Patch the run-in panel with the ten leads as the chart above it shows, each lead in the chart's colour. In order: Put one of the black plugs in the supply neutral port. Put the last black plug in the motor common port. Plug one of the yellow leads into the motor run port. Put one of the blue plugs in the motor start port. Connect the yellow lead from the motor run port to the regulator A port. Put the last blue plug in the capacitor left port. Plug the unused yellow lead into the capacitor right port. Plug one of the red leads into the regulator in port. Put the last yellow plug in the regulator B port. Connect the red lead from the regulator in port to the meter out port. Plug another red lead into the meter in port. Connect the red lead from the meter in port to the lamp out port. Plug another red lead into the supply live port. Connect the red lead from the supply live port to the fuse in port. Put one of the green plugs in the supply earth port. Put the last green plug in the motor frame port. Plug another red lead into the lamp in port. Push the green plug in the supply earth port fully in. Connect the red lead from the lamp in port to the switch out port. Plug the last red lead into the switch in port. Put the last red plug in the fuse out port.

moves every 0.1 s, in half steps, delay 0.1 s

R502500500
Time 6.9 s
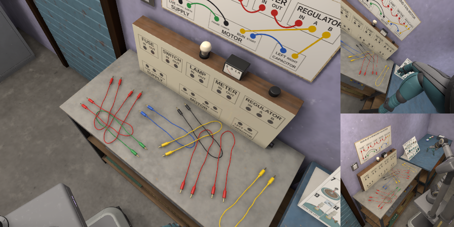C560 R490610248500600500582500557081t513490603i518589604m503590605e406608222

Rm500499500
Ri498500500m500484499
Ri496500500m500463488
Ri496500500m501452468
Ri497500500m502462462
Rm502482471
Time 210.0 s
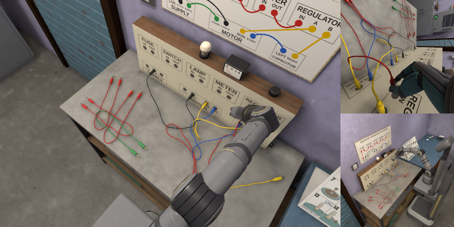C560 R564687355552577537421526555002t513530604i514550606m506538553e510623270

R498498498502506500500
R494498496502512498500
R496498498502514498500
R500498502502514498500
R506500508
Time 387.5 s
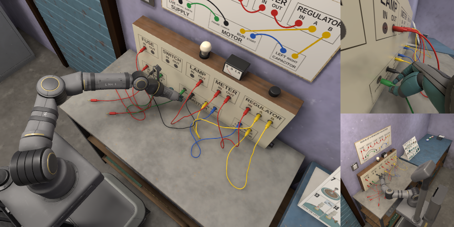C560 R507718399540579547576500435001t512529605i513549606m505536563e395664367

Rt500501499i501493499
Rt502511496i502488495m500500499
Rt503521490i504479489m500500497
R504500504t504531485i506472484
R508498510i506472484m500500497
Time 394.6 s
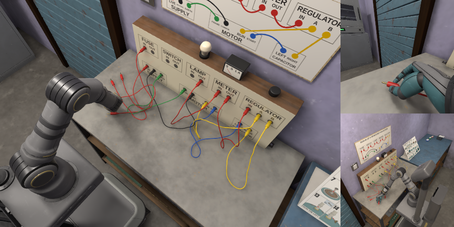C560 R409724403434575507510500599002t513529603i513549604m506538553e429623335

R609418469500568490500t501506498i501494498
R619434468500572490500t501508498i501493498
R623448468499574488500t501510497i501491497
R623454470501574488500t501511496i502490496
R621458470501576488500t501512496i502488495
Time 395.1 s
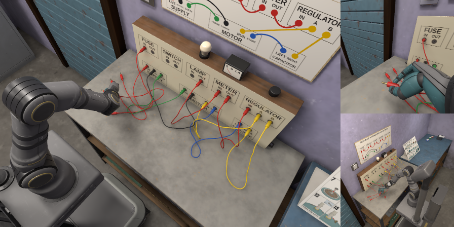C560 R430707398449579534553497585002t513529604i513549605m506538553e417609320

R619458472501576488500t501513496
R617460474501576488500i502487495
R615460475501574488500t502514495
R613462475499574488500
R613462477499574488500
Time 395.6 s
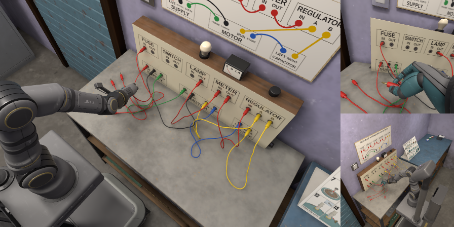C560 R455699393480581555588490546001t513529604i513549604m506538553e410606315

R613462477499574488500
R615462477499574488500
R619460476499574488500
R623460476499576488500
R627460478499576488500
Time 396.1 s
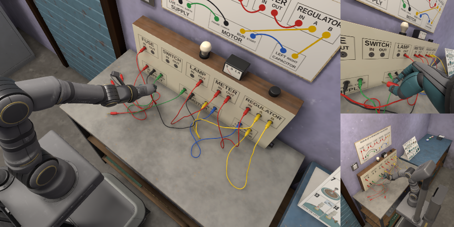C560 R479691389515581557599483498001t514530603i513549604m506538553e407606318

R629462484499574488500
R626472504499570488500
R619486526500566490500
R586506544498550492500
R550520552498532494500
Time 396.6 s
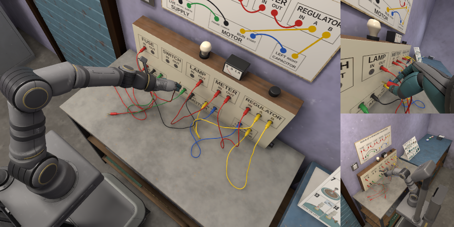C560 R505684387546578542584477451001t514530603i513549604m506538553e414613332

R518520539498516496500
hold
Rt501511497i502489496
R502500502t500506499i501493498
Rt500504499i501495499
